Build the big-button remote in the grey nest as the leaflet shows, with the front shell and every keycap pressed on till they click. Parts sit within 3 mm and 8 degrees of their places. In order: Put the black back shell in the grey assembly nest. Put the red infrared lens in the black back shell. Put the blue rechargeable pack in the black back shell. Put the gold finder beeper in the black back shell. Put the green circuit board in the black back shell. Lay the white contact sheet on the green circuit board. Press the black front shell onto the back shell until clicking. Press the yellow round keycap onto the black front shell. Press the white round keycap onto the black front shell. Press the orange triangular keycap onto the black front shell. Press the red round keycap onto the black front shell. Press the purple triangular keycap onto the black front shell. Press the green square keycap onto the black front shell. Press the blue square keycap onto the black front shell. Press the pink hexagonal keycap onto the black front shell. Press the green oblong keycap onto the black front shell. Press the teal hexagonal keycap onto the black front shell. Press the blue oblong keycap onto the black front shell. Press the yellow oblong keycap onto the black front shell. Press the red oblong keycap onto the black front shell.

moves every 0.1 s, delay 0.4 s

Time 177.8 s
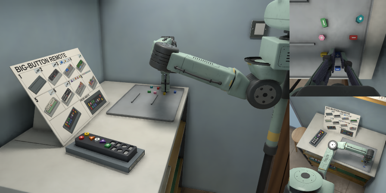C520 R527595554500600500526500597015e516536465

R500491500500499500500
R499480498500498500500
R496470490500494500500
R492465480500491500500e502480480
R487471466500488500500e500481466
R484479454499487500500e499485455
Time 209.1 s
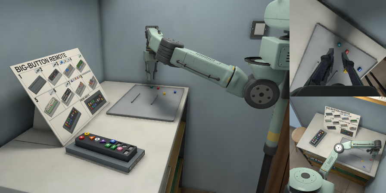C520 R508584570500600500596500527023e523534482

hold
R500505499500501500500
R500510499500503500500
R500512499
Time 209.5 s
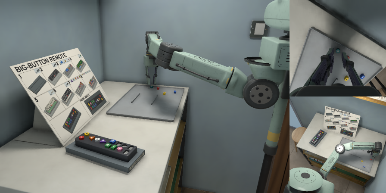C520 R507590571500600500597500525023e523538483

R500509500
R500506500
R500504500
hold
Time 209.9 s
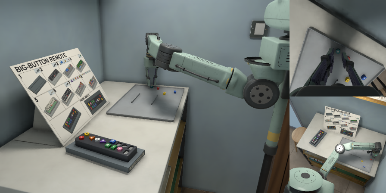C520 R507592571500600500598500522023e522539482

hold
R500500500500500500485
hold
hold
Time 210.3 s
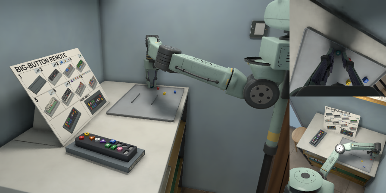C520 R508595571500600500598500522023e522540482

hold
hold
hold
hold
hold
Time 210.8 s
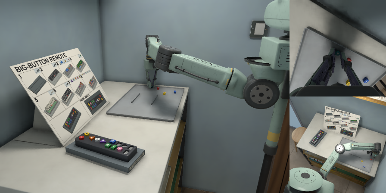C520 R507595571500600500598500522015e522540482

R500490500500499500500e502493501
R500480498500497500500e503487500
R499470491500492500500e502482494
R497469482500486500500e498482485
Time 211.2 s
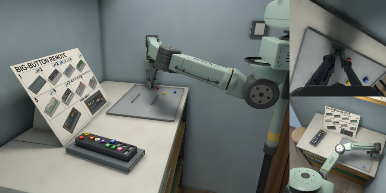C520 R507595571500600500598500522014e522540482

R495471469500482500500e493481471
R494479459499481500500e490484460
R493488453499480500500e490485454
R492495451499480499500e491489452
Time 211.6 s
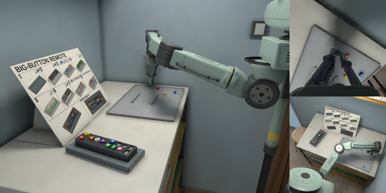C520 R508588570500600500596500527014e522536481

R492498449500479499500e493491450
R493500449500480499500e492500451
R492501449499480499500e493507451
R492501450499480499500
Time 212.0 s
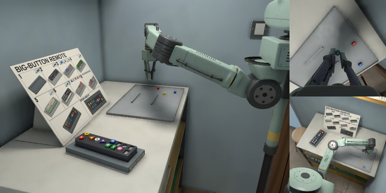C520 R505579552499600500584501555014e519529466

R492501449499479499500
R492500450500480500500
R492500448499480500500e510494452
R493500450499480499500e513493455
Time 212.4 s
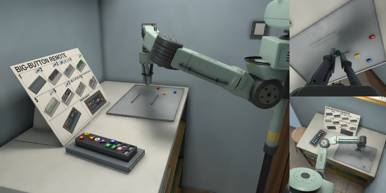C520 R502578531500600501565500576014e516528445

R493500450499480499500e515495456
R492501449500479499500e512507456
R492500449500480500500e511514458
R492500450499480500500e514511459
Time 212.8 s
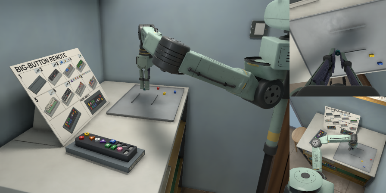C520 R499578510499600500540500592014e518527425

R492500449499480500500e520503461
R492500450499480500500e523499463
R492500450500480499500e525499465
R493500451500480499500
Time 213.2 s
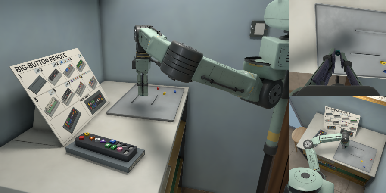C520 R496578489500600501512499599014e524529407

R493500449499480500500
R493500449499480500500
R492500449499480500500e527499474
R492501450500480500500e527498477
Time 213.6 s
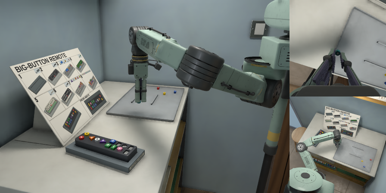C520 R493578468500600501483499599014e533530391

R493500451500480500500e527499479
R493500450500480500500e525500482
R492500449499479500500
R492500449499480500500
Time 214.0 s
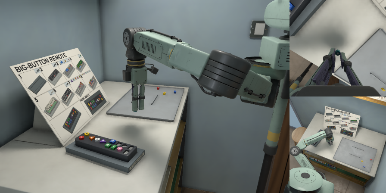C520 R491578450500600500459500591014e544530379

R492500450499480500500
R493500450499480500500e520499489
R494502454500481500500e517498492
R494504460500483500500
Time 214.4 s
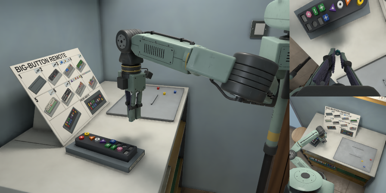C520 R488578429500600501434499575014e555530370

R496510474499489500500
R498514488499494500500
R499511497
hold
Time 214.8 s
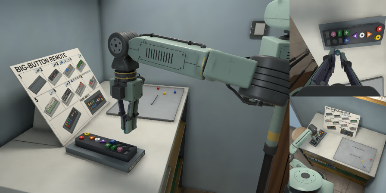C520 R485579407500600501414500551014e563531366

hold
hold
R500503501
R500506501
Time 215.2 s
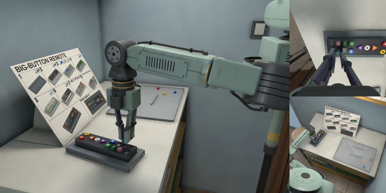C520 R484583402500600500410500544014e565533364

R500507501500499500500
R500506500
R500505500
R500504500
R500504500
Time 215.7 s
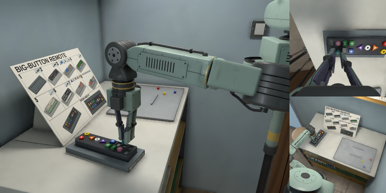C520 R484584402500600500410500544014e564534364

R500504500
R500505500
R500507500
R500507500
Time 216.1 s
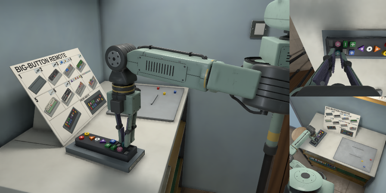C520 R484586402500600500410500544014e564535364

hold
hold
R500504500
R500501500500500499510e500497501
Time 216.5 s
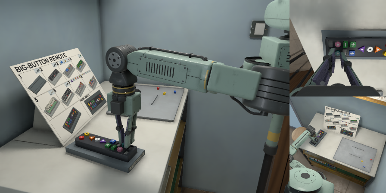C520 R484587402500600500410500544014e564535363

R500501500500500499504e500497501
Re501498500
hold
R500499500
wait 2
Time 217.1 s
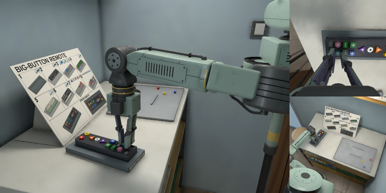C520 R484587402500600500410500544018e564535364

R500491500500501500509
R501482503500502500500
R506477515500505501500
R511480530500509500500
R516488543500512500500e494490507
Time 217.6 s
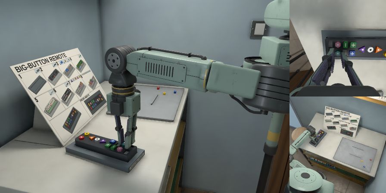C520 R484587402500600500410500544018e564534364

R518496550500513500500e491492508
R520500554500514500500e487494509
R520500554501514499500e483496511
R520500555501514499500e481496513
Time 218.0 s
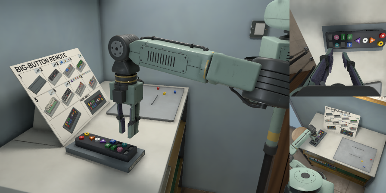C520 R486579408500600500413500550027e564531365

R520500554501514500500e479495516
R520500554500514500500e477494518
R520500553500514500500e474494522
R519500554501514499500e468505523
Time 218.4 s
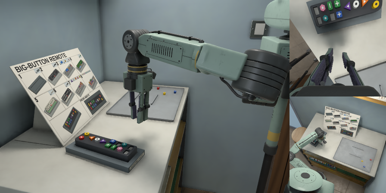C520 R493578427499600499423500564027e559528369

R520500555501514499500e463512526
R520500555501513500500
R520500554500513500500
R520500554501514500500
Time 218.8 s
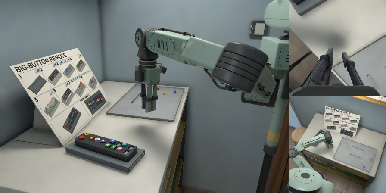C520 R502578452499600499439500579027e549526376

R520500553501514500500e475494541
R520500553501514500500e476496544
R520500554500514500500e471509549
R520500555501514500500e472512553
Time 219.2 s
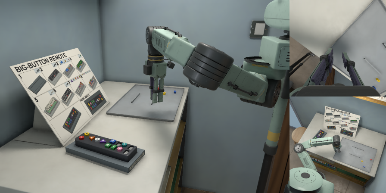C520 R510578475500600499456500590027e535528389

R520501555501514500500e479505554
R519500553501513500500
R520500555500514500500
R520500555500514500500
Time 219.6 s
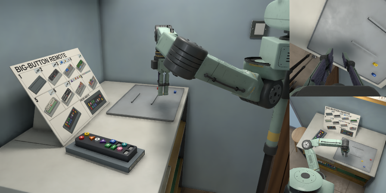C520 R517578494500600500472500596027e524527408

R520500553501514500500e498499554
R519502553501513500500e501500553
R519505552501513500500e503504553
R517515546501513500500e503509546
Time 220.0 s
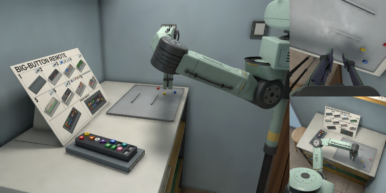C520 R525578516500600500491500600027e517528431

R513523535501512500500e502513534
R506525520501508500500e500513518
R501521507501504500500
R499513501
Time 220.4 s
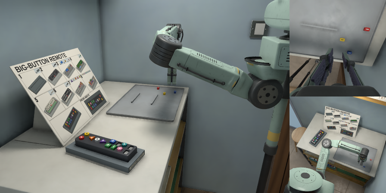C520 R533579539500600499511501599027e516529454

hold
hold
hold
R501506500
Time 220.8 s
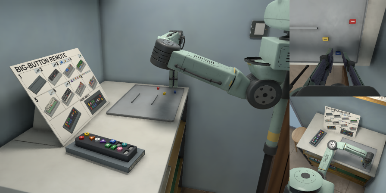C520 R538588551500600499525501597027e517534464

R503511500
R502512500
R501509500
R500506500500499500500
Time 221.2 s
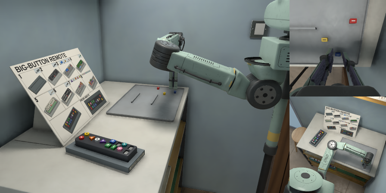C520 R537590551500600500526500597027e517534464

R500504500
hold
hold
R500500500500500500483
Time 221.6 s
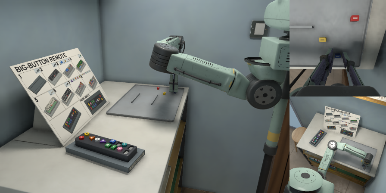C520 R538594551500600500526500597027e516536464

hold
hold
hold
hold
hold
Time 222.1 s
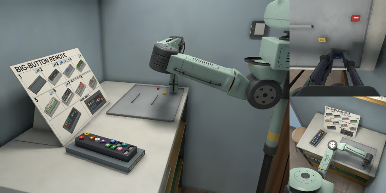C520 R538595551500600500525500597027e516537464

hold
hold
R500490500
R499480498
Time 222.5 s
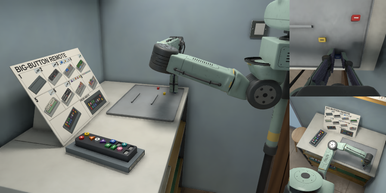C520 R538595551500600500525500597018e516537464

R495470490500501500500e502483489
R491466479500502500500
R485471465
R481480455500502500500
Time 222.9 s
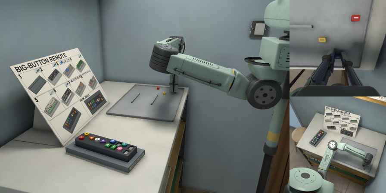C520 R538595551500600500525500597018e516537464

R478490449e496500447
R477496446499502500500e499501445
R477500445499502499500e501505445
R477500446499503499500e503509446
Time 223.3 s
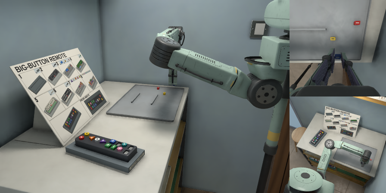C520 R536582545500600501526500596018e516531455

R477500447e506510447
R477501445499502500500e510510448
R478501446499502500500e513511450
R477501447499502500500e516510452
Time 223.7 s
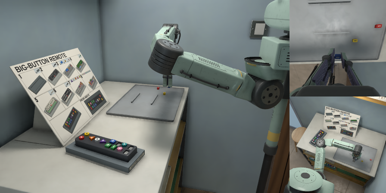C520 R526578522500600501529499596018e515531433

R477500446499502500500e524497451
R477500447499502500500e527494454
R477500446499502500500e527499457
R477501446500502499500e530496461
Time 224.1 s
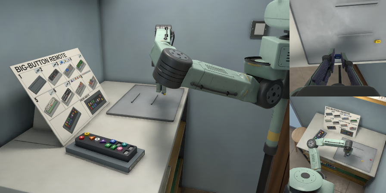C520 R517578500500600501532499595018e519536411

R477500447500502500500e530496465
R477500446500502500500e528503468
R477500447500502500500e525507472
R477501447499502500500e528496476
